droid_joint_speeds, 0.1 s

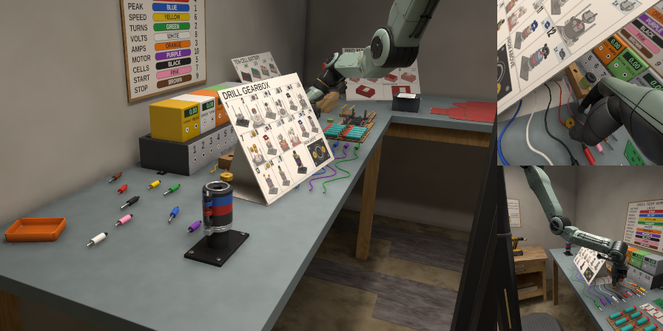R joints 61 25 57 37 -80 -90, 445 -410 49, 0 0 -100, 92 38 0, 20, tips 20 29 149, 20 83 150, 8 52 90, -13 49 79. Torso joints 819. Base. Camera 226 1009 443, 26 -91 -34, -96 -28 1

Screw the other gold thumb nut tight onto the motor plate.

[0.00, -0.03, 0.04, 0.00, -0.01, 0.01, 0.83, 0.000, 0.000, 0.000, 0.000, 0.000, 0.000, 0.000, 0.000, 0.000, 0.000, 0.000, 0.000, 0.000, 0.000, 0.000, 0.00]
